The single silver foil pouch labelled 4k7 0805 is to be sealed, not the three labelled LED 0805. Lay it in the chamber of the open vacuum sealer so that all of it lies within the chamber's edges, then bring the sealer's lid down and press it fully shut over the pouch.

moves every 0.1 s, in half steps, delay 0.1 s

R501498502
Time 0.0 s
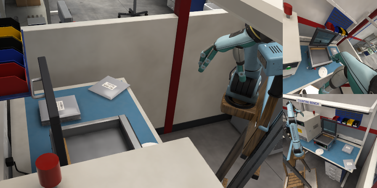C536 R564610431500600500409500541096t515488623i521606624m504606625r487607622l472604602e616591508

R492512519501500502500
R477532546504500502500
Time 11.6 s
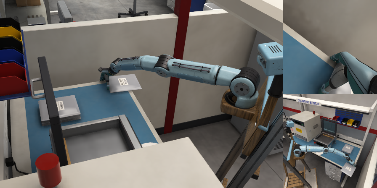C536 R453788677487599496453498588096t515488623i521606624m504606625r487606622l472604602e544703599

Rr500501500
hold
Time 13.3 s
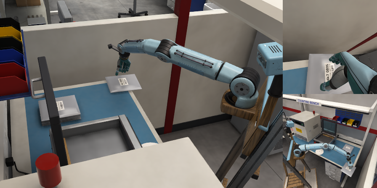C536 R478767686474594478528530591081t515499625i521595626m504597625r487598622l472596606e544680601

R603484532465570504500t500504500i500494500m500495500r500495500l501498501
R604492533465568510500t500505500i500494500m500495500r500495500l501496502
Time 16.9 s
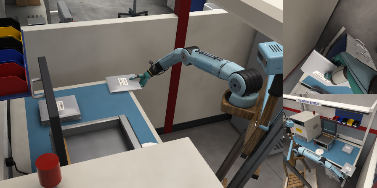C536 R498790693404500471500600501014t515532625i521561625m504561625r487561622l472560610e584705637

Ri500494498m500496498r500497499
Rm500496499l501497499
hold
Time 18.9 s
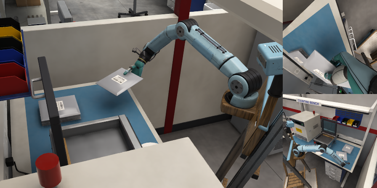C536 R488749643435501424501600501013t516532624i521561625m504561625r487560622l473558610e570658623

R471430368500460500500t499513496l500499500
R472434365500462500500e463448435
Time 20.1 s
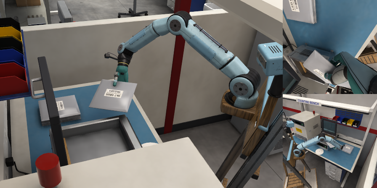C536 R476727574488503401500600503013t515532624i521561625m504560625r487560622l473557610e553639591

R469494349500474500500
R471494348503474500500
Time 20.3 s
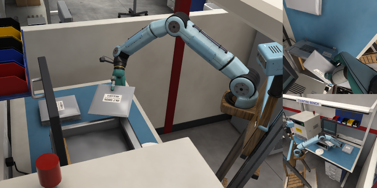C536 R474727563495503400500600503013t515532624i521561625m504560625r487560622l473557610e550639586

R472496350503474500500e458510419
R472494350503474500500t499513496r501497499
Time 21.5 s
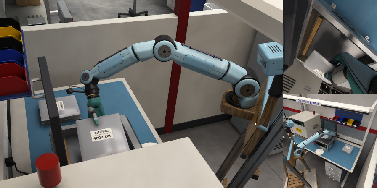C536 R461726495536506407498600506013t515532624i521561625m504560625r488559622l473557610e533656548

hold
hold
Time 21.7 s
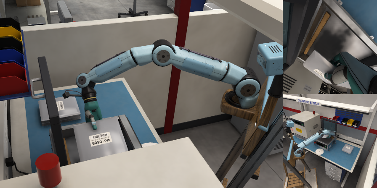C536 R461726491538506408498600506013t515532624i521561625m504560625r488559622l473557610e532657547

hold
hold
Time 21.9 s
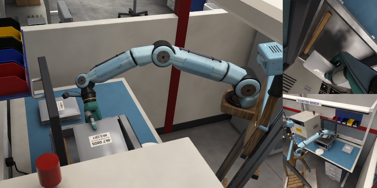C536 R461726491538506408498600506013t515532624i521561625m504560625r488559622l473557610e532657547

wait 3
R502496503
hold
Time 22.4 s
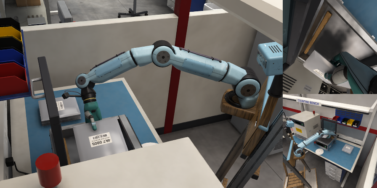C536 R461726491538506408498600506013t515532624i521561625m504560625r488559622l473557610e532657547

hold
hold
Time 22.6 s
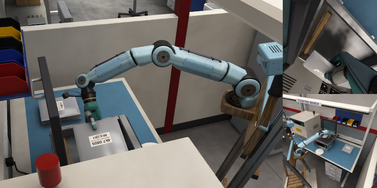C536 R461726491538506408498600506013t515532624i521561625m504560625r488559622l473557610e532657547

hold
R504516499504500502500
R506536498509500505500
R506554495515500506500
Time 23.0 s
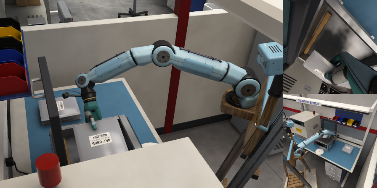C536 R461727491538507408497600507013t515532624i521561625m504560625r488559622l473557610e532657547

R506562495518500507500
R506564495519500508500
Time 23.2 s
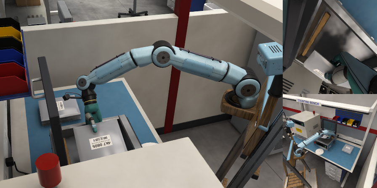C536 R461730491538511408496599510013t515532624i521561625m504560625r488559622l473557610e532657546

R506564495523498510500
R505556496526500510500
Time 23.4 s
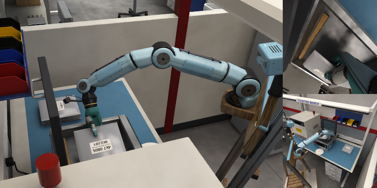C536 R462737491537517409494598516013t515532624i521561625m504560625r488559622l473557610e532658543

R505550496530500512500t499510498i499496499m500498500r500498499
R505544496530500512500t499503499i500498500m500499500r500499500
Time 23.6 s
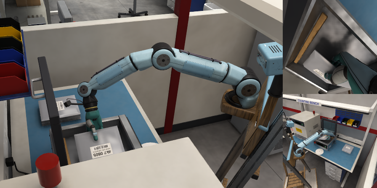C536 R462742491537525410491597523013t515532624i521561625m504560625r488559622l473557610e532657541

R503536498530500512500t501500500i500501500m500501500r500501500
R505526496530500512500t500499500l501500500
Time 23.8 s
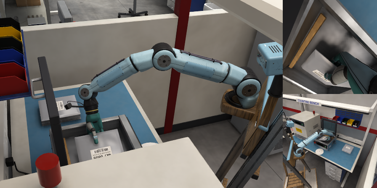C536 R462745490536531412488595529014t515531625i521561625m504561626r488560622l473558610e533656539

R505514496531500511500i500502500m500501500r500501500l501500500
R505506496531500511500t500500499i500502500m500502500r500501500l500500499
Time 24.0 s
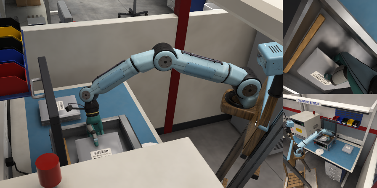C536 R462748490535539415485592536016t515530625i521561625m504561625r488560622l473559610e533655536

R503502498531500511500t500499499i500504500m500504500r500503500l500501499
R501498502533500513500t500495499i500507500m500507500r500509500l499506499
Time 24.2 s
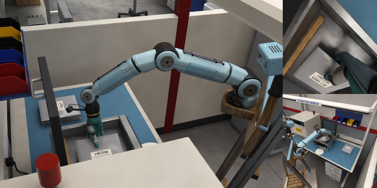C536 R462750490533549419481587545020t515528625i521563625m504562625r488561622l473562610e535651530

R501496507535500513500t500492499i500510500m500510500r500512500l500509499
R500494513537500515500t500488499i500511500m500511500r500513500l501517499
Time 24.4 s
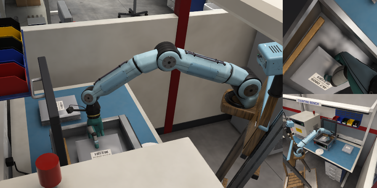C536 R462750490532555422479584550024t515526624i521565625m504565625r488564622l473564610e536650528

R496494518537500515500t500489500i500512500m500512500r500511500l500518499
R494496522537500515500t500492500i500509500m500510500r500510500l500518498
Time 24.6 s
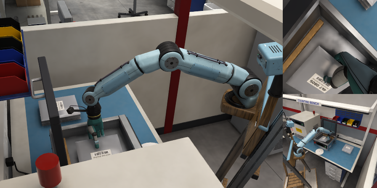C536 R462750492529565430475576560040t515518624i521574625m504573625r488574622l473575609e539647522

R494496528537500515500t500496501m500506500l502514497
R490496533537500515500l501505499
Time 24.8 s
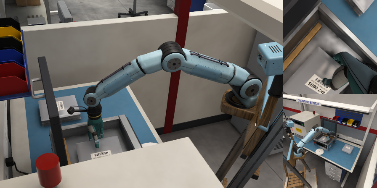C536 R461751493527571435473571565050t515514624i521579625m504579625r488578622l473584609e540646520

R490496536537500515500l500497501
R488494537534500514500l500494502
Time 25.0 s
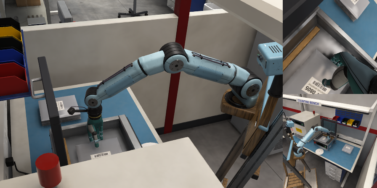C536 R460751497523579444470561573054t515512624i521582625m504581625r488582622l474591607e542645514

R488492534531500514500l499494502
R492492526523500510500l499497501
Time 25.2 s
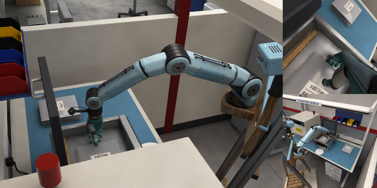C536 R459751500520585451468553579054t515512625i521582625m504581625r488582622l473586609e543645510

R497494515
hold
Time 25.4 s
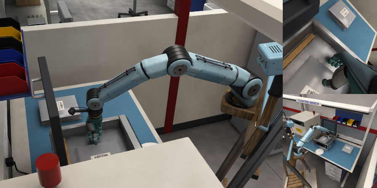C536 R457750502518588457466547582054t515512625i521582625m504581625r488582622l472584609e544645508

hold
hold
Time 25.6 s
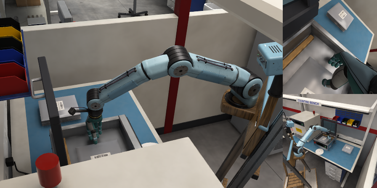C536 R457750503517589458466545582054t515512625i521582625m504581625r488582622l472584609e544645508

hold
hold
R504498499
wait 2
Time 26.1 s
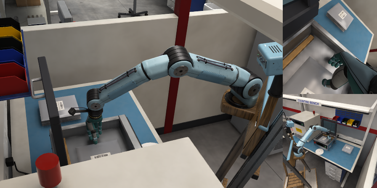C536 R457750502517589458466545582054t515512625i521582625m504581625r488582622l472584609e544645508

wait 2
R504468499508494504500r500499500
R505434496517486509500l500499500
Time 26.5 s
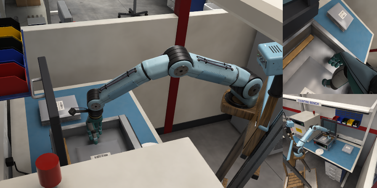C536 R458750502517589458466545582054t515512625i521582625m504581625r488582622l472584609e544645508

R507392492529476518500t500501500i500499500m500499500
R507366489536470523500t501500500m500499500
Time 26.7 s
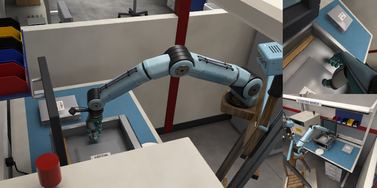C536 R458747502517591461463542583054t515512625i521582625m504581625r488582622l472584609e546643506

R508352484538464526500t500505500i500497500
R506344478534460527500t500501500i500499500
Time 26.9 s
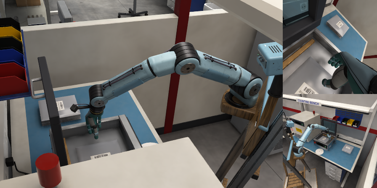C536 R458735502513596473452530583053t515513625i521581625m504581625r488581622l472583609e554634500

R502344470529454528500
R500346464525452529500t500498500i500501500
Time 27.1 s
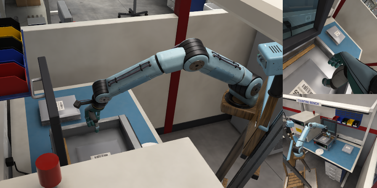C536 R458727501510598481444521580050t515515625i521580625m504581625r488581622l472583609e558630498

R497350457520446530500
R496352450516444531500
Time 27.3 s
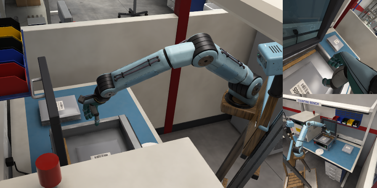C536 R458712498502600491431508572051t515514625i521580625m504580625r488581622l472583609e568621496

R495352448514440532500
R496352445513440530500
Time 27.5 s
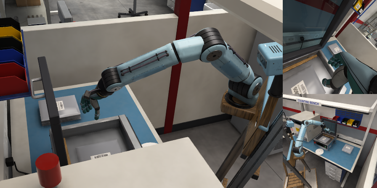C536 R457703495497600494422501563052t515513625i521580625m504580625r488581622l472583609e571618496

R494352446512440531500
R494354446512440531500
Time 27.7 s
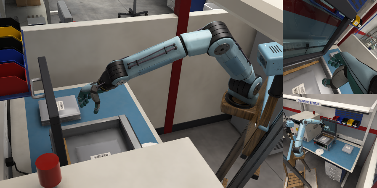C536 R456689490488599497412490546052t515513625i521580625m504580625r488581622l472583609e579610499

R494354446512438531500
R494354446513438530500
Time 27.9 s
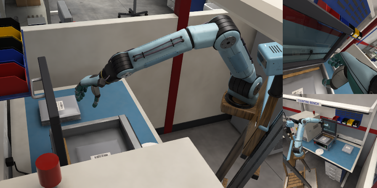C536 R455681487482598498408484535052t515513625i521580625m504580625r488581622l472583609e581608501

R491354449512440529500
R482358448512440529500
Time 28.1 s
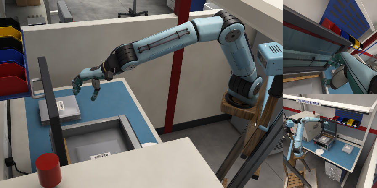C536 R454669482474597497405475518052t515513625i521580625m504580625r488581622l472583609e584603505

R459376443510442525500
R430398443506446521500
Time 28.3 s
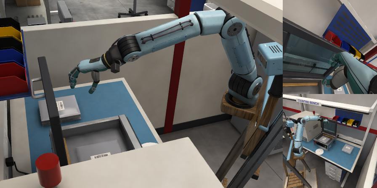C536 R453658478468595496405468501052t515513625i521580625m504580625r488581622l472583609e586600510

R398430443503452513500
R380460449499460508500
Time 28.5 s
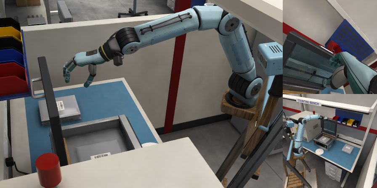C536 R449649473463593494408462486052t515513625i521580625m504580625r488581622l472583609e582601516

R383488459498472504500
R401506473497482502500
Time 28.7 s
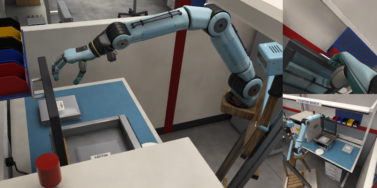C536 R440645468462592490412460475052t515513625i521580625m504580625r488581622l472583609e572606520

R437512483
R467508493497496500500
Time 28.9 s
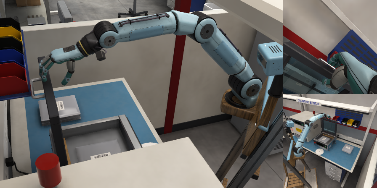C536 R431645465462591487414460469052t515513625i521580625m504580625r488581622l472583609e561615520

R490502497
hold
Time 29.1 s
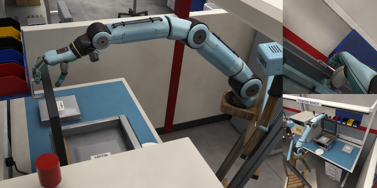C536 R427646464462591486414459468052t515513625i521580625m504580625r488581622l472583609e557620520

hold
hold
